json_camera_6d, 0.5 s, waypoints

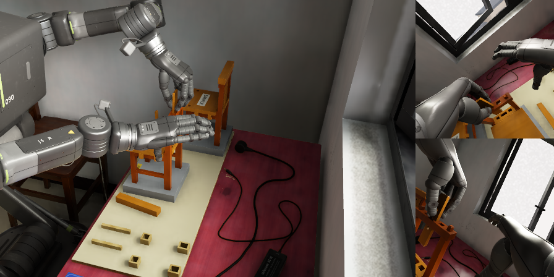R -55 12 1028, 56 43 71, 79 -53 -30, 96, tips 15 -29 113, 21 122 113, 4 123 114, -13 123 111, -28 118 91. L -84 -88 1110, -5 84 55, -96 -19 19, 4, tips 15 -37 125, 23 -56 125, 6 -55 125, -10 -41 65, -21 -39 59. Base. Camera 841, 5 -82 -57
{"right": {"position": [-0.055, 0.012, 1.028], "rotation": [-0.249, -0.734, 0.632, 0.793, -0.529, -0.302], "gripper": 0.096, "thumb": [0.015, -0.029, 0.113], "index": [0.021, 0.122, 0.113], "middle": [0.004, 0.123, 0.114], "ring": [-0.013, 0.123, 0.111], "little": [-0.028, 0.118, 0.091]}, "left": {"position": [-0.084, -0.088, 1.110], "rotation": [-0.264, 0.515, -0.815, -0.963, -0.187, 0.193], "gripper": 0.004, "thumb": [0.015, -0.037, 0.125], "index": [0.023, -0.056, 0.125], "middle": [0.006, -0.055, 0.125], "ring": [-0.010, -0.041, 0.065], "little": [-0.021, -0.039, 0.059]}, "base": [0.000, 0.000, 0.000]}

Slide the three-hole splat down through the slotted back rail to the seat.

{"right": {"position": [-0.055, 0.012, 1.028], "rotation": [-0.249, -0.734, 0.632, 0.793, -0.529, -0.302], "gripper": 0.096, "thumb": [0.015, -0.029, 0.113], "index": [0.021, 0.122, 0.114], "middle": [0.004, 0.123, 0.114], "ring": [-0.013, 0.124, 0.111], "little": [-0.028, 0.119, 0.090]}, "left": {"position": [-0.084, -0.088, 1.110], "rotation": [-0.264, 0.515, -0.815, -0.963, -0.187, 0.193], "gripper": 0.001, "thumb": [0.015, -0.038, 0.125], "index": [0.023, -0.054, 0.125], "middle": [0.006, -0.054, 0.125], "ring": [-0.010, -0.041, 0.065], "little": [-0.021, -0.039, 0.059]}, "base": [0.000, 0.000, 0.000]}
